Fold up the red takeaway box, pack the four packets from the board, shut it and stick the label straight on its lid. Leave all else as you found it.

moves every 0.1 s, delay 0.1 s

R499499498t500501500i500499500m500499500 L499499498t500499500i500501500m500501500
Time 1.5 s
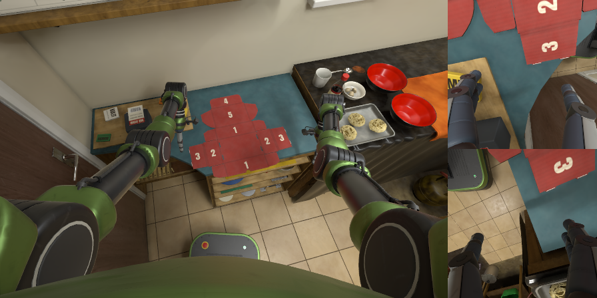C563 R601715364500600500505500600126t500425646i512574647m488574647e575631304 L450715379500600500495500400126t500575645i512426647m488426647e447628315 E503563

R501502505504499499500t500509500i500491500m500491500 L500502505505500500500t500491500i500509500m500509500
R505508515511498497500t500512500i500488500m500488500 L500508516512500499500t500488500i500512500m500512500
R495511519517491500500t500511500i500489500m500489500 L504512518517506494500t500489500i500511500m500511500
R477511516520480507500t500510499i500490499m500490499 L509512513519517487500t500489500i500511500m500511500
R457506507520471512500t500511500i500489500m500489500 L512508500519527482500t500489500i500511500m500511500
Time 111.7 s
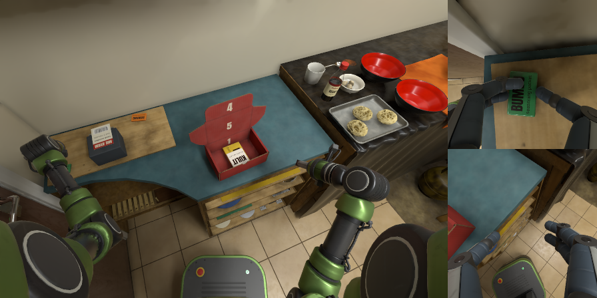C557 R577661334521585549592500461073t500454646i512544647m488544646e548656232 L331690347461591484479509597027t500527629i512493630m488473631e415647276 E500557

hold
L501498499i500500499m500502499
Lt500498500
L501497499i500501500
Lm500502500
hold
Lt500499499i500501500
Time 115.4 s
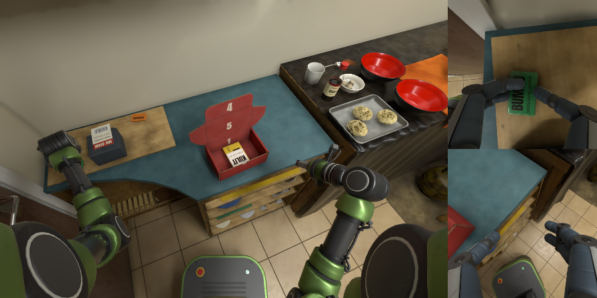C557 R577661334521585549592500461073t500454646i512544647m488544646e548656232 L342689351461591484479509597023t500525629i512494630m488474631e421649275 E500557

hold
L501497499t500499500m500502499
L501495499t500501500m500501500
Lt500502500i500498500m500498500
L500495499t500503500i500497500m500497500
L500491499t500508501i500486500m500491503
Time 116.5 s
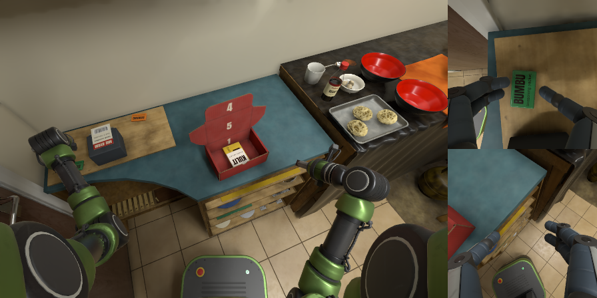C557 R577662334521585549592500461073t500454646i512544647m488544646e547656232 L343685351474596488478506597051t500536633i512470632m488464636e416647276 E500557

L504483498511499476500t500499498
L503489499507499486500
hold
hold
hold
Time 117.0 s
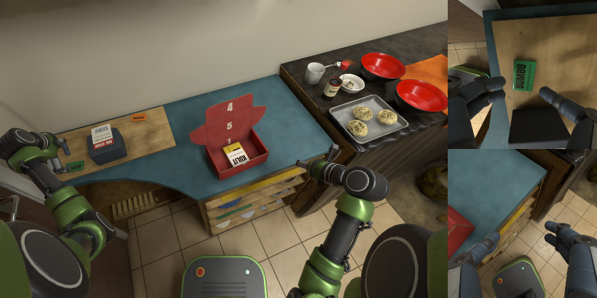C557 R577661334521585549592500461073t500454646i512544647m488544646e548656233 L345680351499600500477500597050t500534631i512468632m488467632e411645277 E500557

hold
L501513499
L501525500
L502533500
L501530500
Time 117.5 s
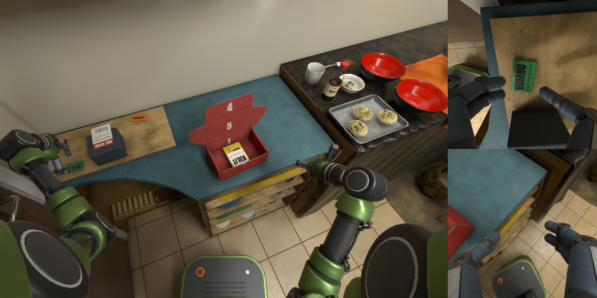C557 R577661334521585549592500461073t500454646i512544647m488544646e548656233 L345685351500600500477500597050t500534631i512468632m488467632e412646276 E500557

L501520499
hold
hold
hold
hold
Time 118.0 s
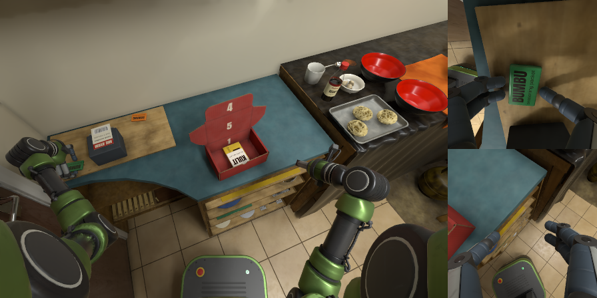C557 R577661334521585549592500461073t500454646i512544647m488544646e548656232 L345691351500600500477500597050t500534631i512468632m488467632e412646275 E500557

Lt500495499i500505499m500505499
hold
Lm500504499
Lt500495499i500505499m500505499
Lt500499499i500505499m500506499
Lt500498499i500501500m500501499
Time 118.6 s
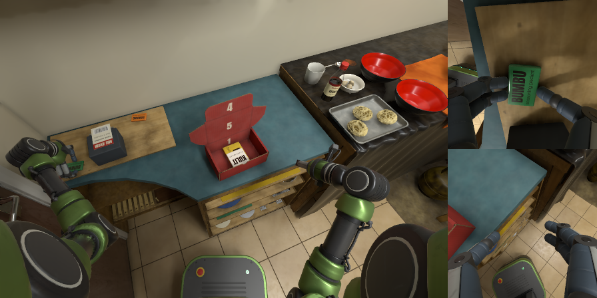C557 R577661334521585549592500461073t500454646i512544647m488544646e548656232 L345691351499600500477500597040t500530630i512473631m488473631e412646275 E500557

Lt500496498i500502499m500502499
Lt500495498
Li500502499m500502499
L501498499i500502499m500503499
Lt500497499
L501498499i500502500
L500498499t500498500i500502500m500502500
L500497499t500498500m500503500
L500496499t500497500i500503500
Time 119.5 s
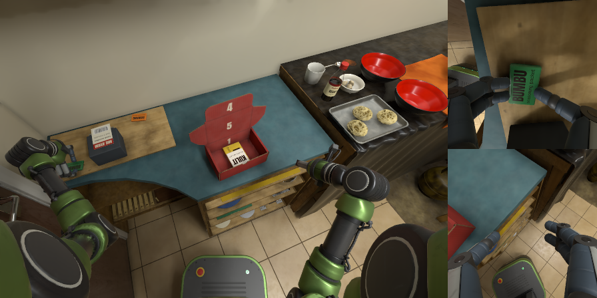C557 R577661334521585549592500461073t500454646i512544647m488544646e548656233 L345691351500600500477500597034t500525628i512475630m488475630e412646275 E500557

Li500503499m500503499
L501497500t500496499
Li500503499m500503499
L501498500
hold
hold
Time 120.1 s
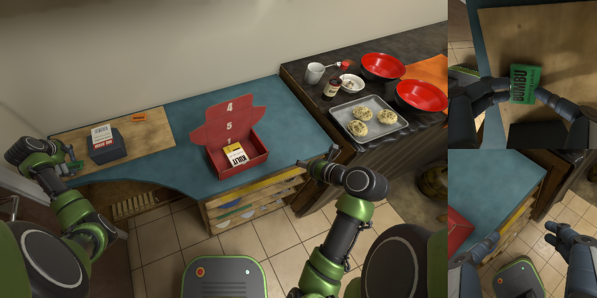C557 R577661334521585549592500461073t500454646i512544647m488544646e548656232 L345690351500600500477500597033t500526629i512475630m488475630e412646276 E500557

L501495499
L501490499
L501483499
L504476497500502500500
L517469487502511501500
L533464475505521502500
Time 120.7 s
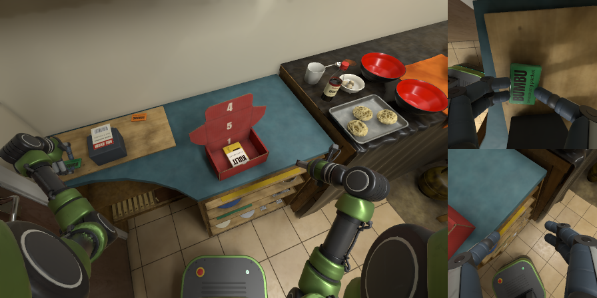C557 R577661334521585549592500461073t500454646i512544647m488544646e548656232 L346684351499600501480499598033t500526629i512475630m488475630e412646275 E500557

L549465468507529504500
L559467468509533506500
L567472473510533508500
L571477478510532509500
L574481484510530510500
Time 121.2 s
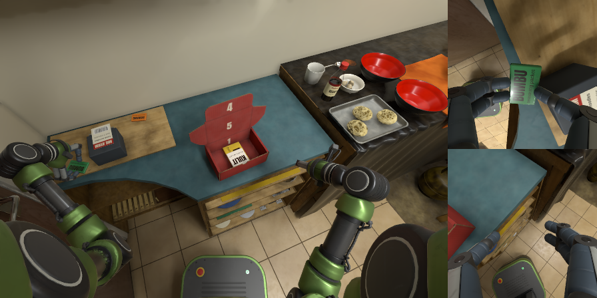C557 R577661334521585549592500461073t500454646i512544647m488544646e548656233 L368671340493599514521488597033t500526629i512475630m488475630e426654262 E500557

L575483489510529509500
L576484492510527508500
L576484495510525507500
L576485497510522506500
L575486499510520505500
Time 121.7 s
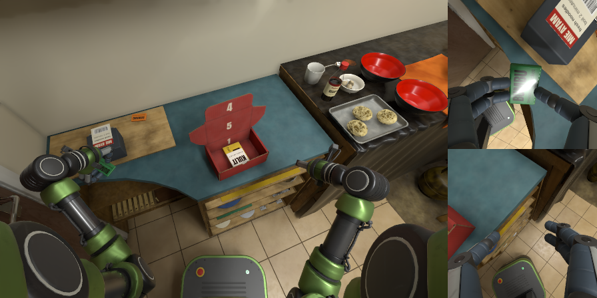C557 R577661334521585549592500461073t500454646i512544647m488544646e547656233 L398665338489595530556481581033t500526629i512475630m488475630e442657248 E500557

L575487500509519504500
L575488500508518502500
L575489501507517501500
L574491502507516499500
L574493503505515498500
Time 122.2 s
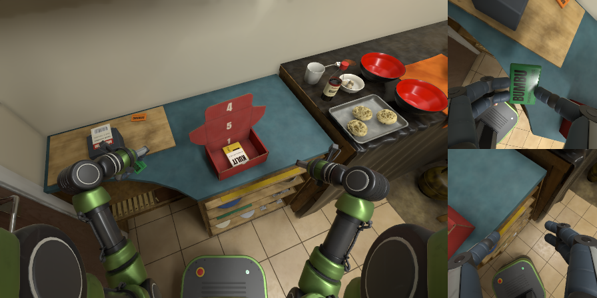C557 R577662334521585549592500461073t500454646i512544647m488544646e547656233 L427660339494590543574476562033t500526629i512475630m488475630e448656235 E500557

L574496504504514496500
L575499506501513496500
L575502508499512495500
L574505511497511495500
L574508513495510495500
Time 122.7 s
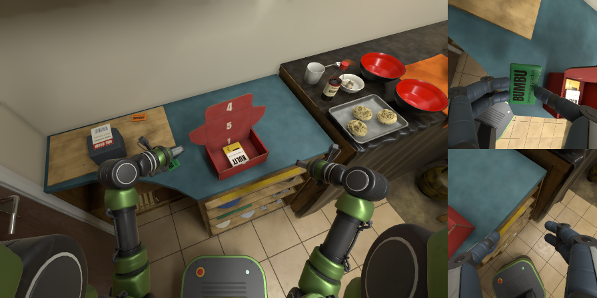C557 R577662334521585549592500461073t500454646i512544647m488544646e547656233 L457660342505590544583471548033t500526629i512475630m488475630e445656233 E500557

L573510515493508495500
L574512516491507496500
L573513517489506498500
L573514519487506500500
L573514520484505502500
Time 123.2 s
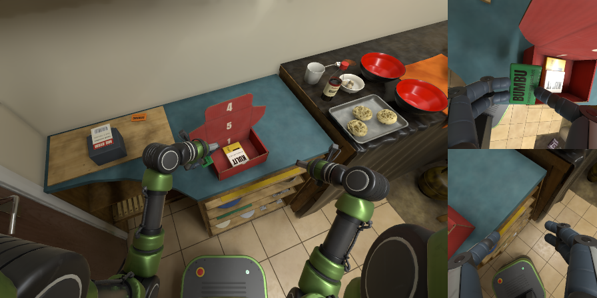C557 R577662334521585549592500461073t500454646i512544647m488544646e547656233 L486665348512594531586474543033t500526629i512475630m488475630e445657249 E500557

L573514520482504505500
L573514520478504509500
L569515520477503512500
L547518522482503510500t500495498
L521524522490501507500
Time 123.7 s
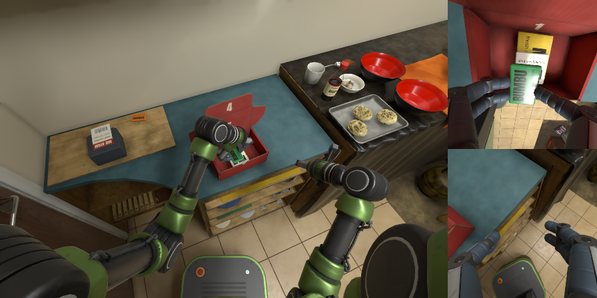C557 R577662334521585549592500461073t500454646i512544647m488544646e547656232 L513672356502600503590497543033t500526629i512475630m488475630e459650276 E500557

L502533516
L495538509
L496531502
hold
hold
